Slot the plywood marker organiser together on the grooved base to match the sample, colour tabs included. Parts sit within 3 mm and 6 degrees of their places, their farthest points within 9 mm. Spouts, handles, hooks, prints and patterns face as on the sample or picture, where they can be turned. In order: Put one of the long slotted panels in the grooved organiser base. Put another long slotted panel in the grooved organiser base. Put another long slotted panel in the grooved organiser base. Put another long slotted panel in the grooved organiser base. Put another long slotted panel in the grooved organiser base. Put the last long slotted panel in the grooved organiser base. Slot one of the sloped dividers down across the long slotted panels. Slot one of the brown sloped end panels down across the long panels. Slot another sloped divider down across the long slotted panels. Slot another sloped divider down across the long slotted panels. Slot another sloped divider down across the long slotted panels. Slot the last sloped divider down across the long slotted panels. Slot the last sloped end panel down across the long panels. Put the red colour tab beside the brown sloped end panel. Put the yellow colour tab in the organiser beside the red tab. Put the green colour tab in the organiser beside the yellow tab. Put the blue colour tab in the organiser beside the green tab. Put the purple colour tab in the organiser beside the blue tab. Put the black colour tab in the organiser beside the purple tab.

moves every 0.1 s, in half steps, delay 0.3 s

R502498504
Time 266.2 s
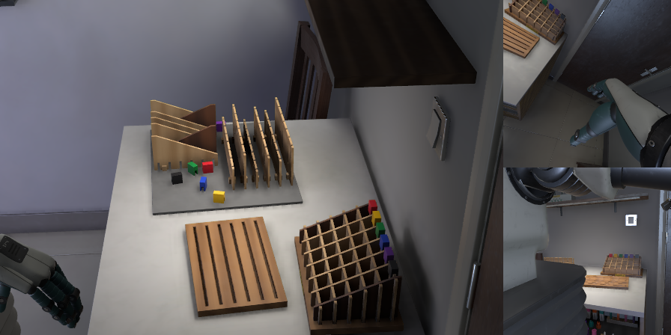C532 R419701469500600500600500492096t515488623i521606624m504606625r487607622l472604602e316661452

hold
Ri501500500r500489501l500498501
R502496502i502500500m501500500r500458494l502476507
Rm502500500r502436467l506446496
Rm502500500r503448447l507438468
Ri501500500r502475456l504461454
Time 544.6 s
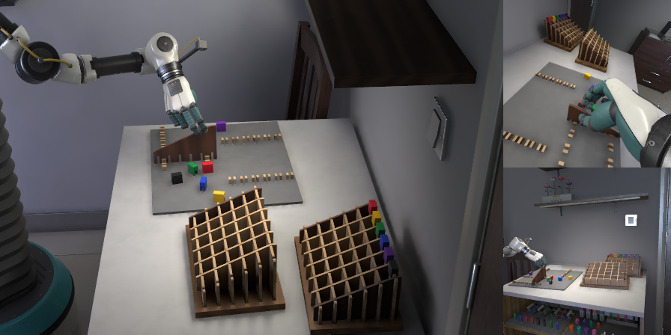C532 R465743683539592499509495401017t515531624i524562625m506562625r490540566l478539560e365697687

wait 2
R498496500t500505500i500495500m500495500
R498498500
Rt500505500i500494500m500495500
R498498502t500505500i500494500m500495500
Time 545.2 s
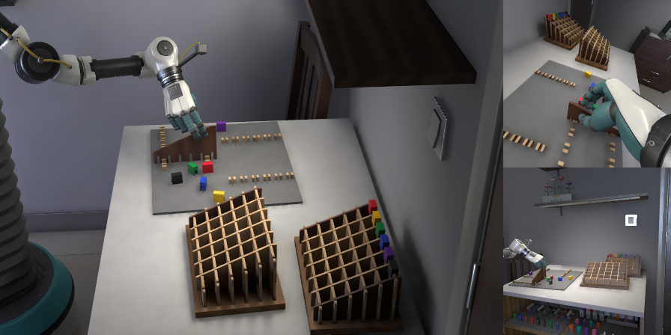C532 R465744683539592499509495401016t515531624i524562625m506562625r490540566l478539560e365697687

R498498502t500504500i500494500m500495500
R498500500t500504500i500494500m500495500
Rt501504499i499498499m500498499
R496500500t501511496i498496497m500496497r500500498l501500498
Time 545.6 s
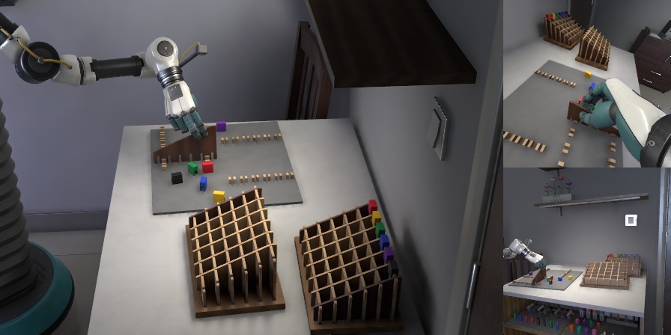C532 R465744683539592499509495401004t515537625i524555626m506556626r490540566l478539560e365697688

Rt502517493i497493496m499494496r500500497
R496494500t502518493i498492496m499493496l501500497
R498482500i498490496m499492496r500500497l501500497
R498464498r500500497
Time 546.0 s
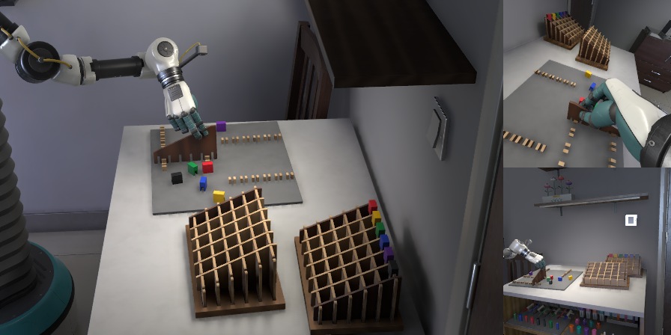C532 R465744683539592499509495401001t515538624i524553626m507554625r490540565l479539559e365697688

R498440494m500491496r500500497l500500498
R497422482500498500500r500500497l500500498
R498414460500496500500
R499410436500492500500r500501497l500501498
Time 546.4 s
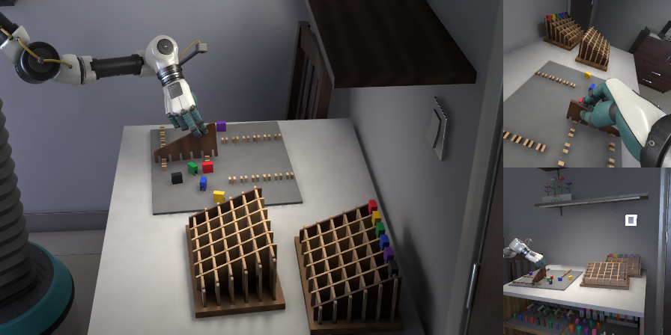C532 R465740683539592499509495401000t515539624i524554626m506554625r490540561l479539556e366696685

R501412424500490500500
R499416422500490500500
R497430434500492500500m498491496r499501499l500501499
R498444452500494500500
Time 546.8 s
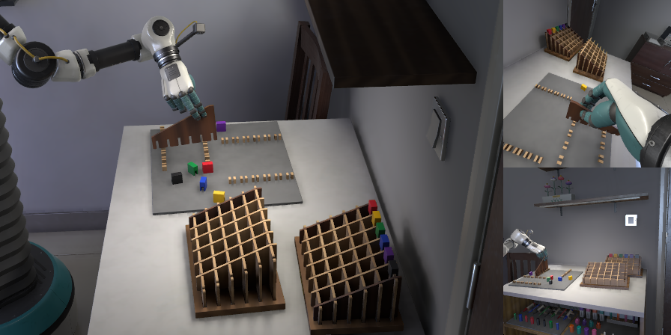C532 R465723673540592500513495401000t515539624i524553626m507554625r491540558l479540553e367689667

R499466476
Rr500501499l500501499
hold
hold
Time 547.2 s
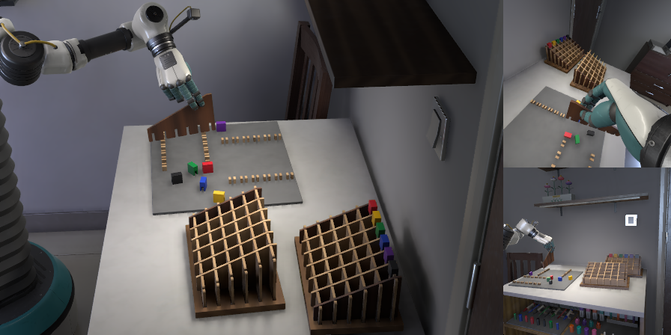C532 R465710660540592502518495402000t515539624i524553626m506554626r490541557l478541552e368674649

hold
B499498500
B498495499
R498496498 B497491499
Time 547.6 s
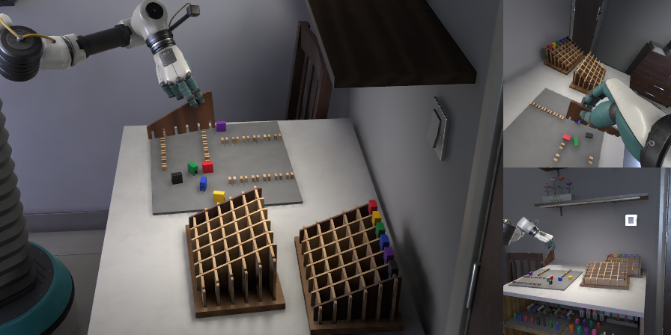C532 R465710660540592503518495402000t515539624i524553626m506554626r490542556l478542551e368674649

B497487498
B495483498
B494480497
B493477497
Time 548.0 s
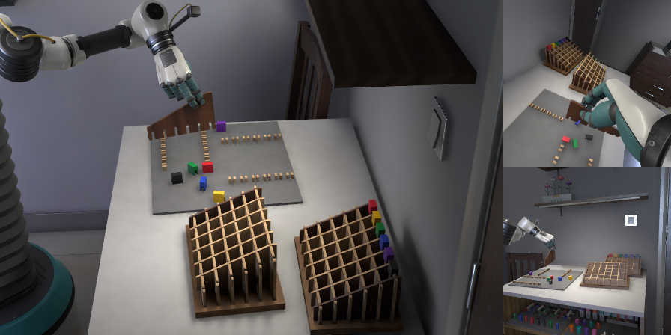C532 R466710657540592502518495402000t515539624i524553626m506554626r490542556l478542551e369674646

B492475497
B491471497
B490468496
B490465495
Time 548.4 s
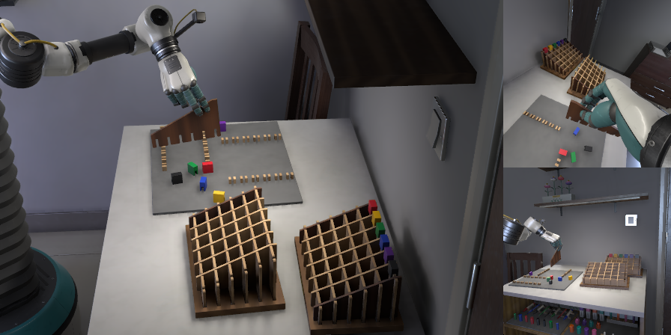C532 R470710647540592502517495402000t515539624i524553626m506554626r490542556l478542551e373674636

B489464495
B488462495
B487460495
B487459495
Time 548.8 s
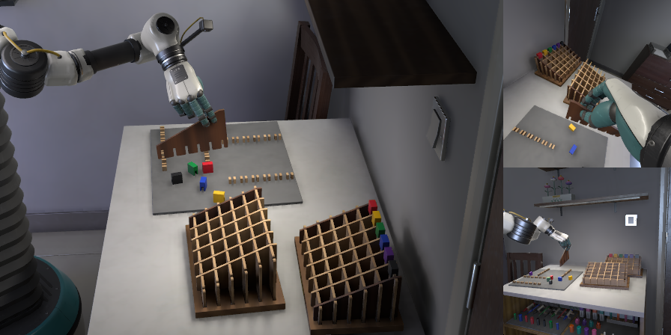C532 R475710632540592502516495401000t515539624i524553626m506554626r490542556l478542551e378674621

B488458495
B487457495
B487458494
B487457494
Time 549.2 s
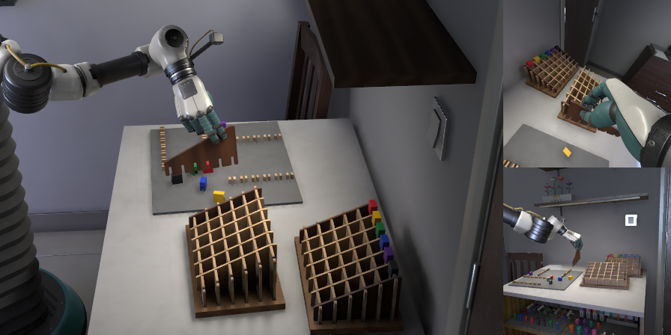C532 R482710613540592501514495401000t515539624i524553626m506554626r490542556l478542551e385674603

B487457494
B487458495
B488460495
B488462495
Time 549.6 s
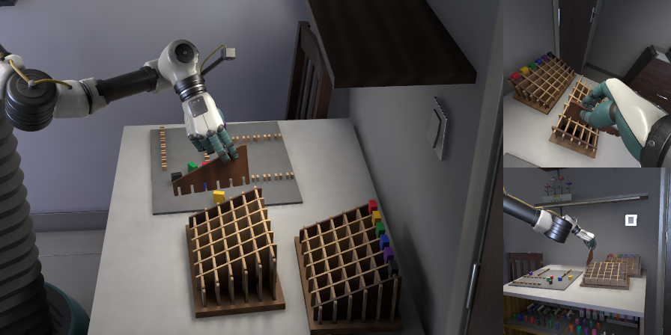C532 R488710593540592500513495401000t515539624i524553626m506554626r490542556l478542551e391674584

B488463495
B489465496
B490466496
B491469496
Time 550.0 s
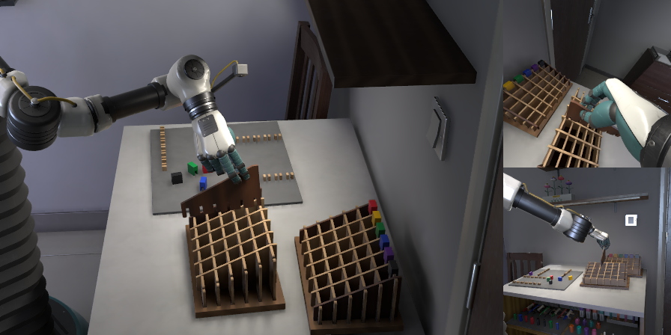C532 R494710573540592500511495401000t515539624i524553626m506554626r490542556l478542551e397674567

B492472496
B492475497
B493479497
B494481498
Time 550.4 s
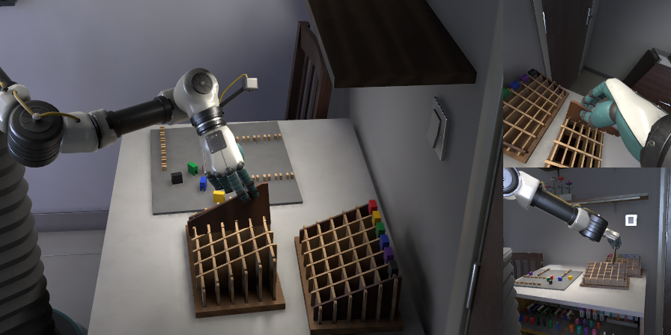C532 R499710557540592499510495401000t515539624i524553626m506554626r490542556l478542551e401674553

B496485498
B497489499
B498493499
B499496499
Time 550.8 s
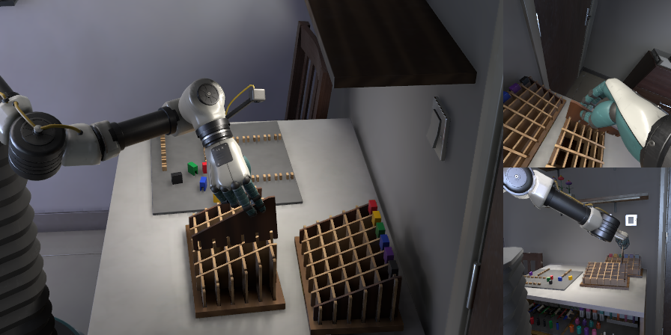C532 R501710548540592499509495401000t515539624i524553626m506554626r490542556l478542551e403674545

hold
hold
hold
hold
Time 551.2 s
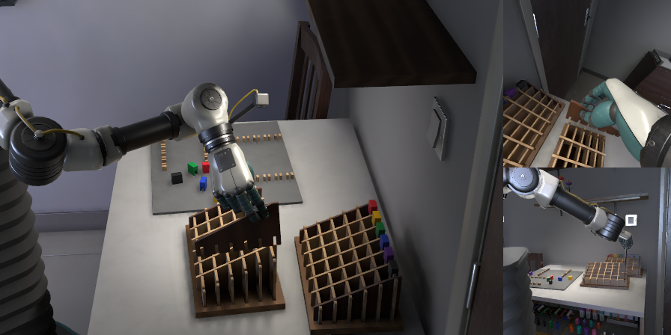C532 R502710544540592499509495401000t515539624i524553626m506554626r490542556l478542551e404674543

hold
R502506502498500504500t501516494m500491495r500501499
R504516508496500510500
R504524510496500510500
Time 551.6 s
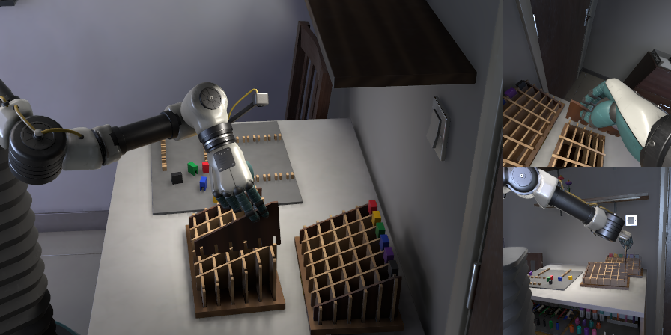C532 R502710545540592499509495401000t515539624i524553626m506554626r490542556l478542551e404674543

R502522508498500506500
R500512504498500502500
hold
hold
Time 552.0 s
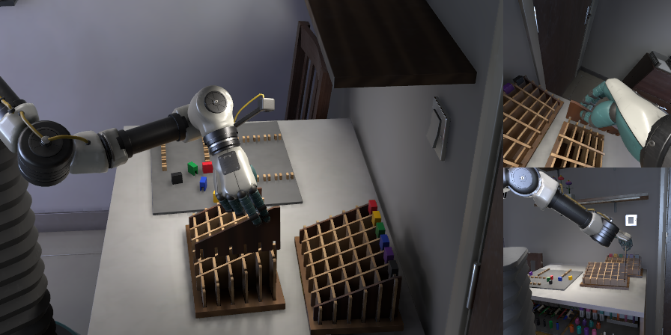C532 R503714546534594497509494401000t515539624i524553626m507554625r490543556l478542551e406681551

hold
hold
hold
hold
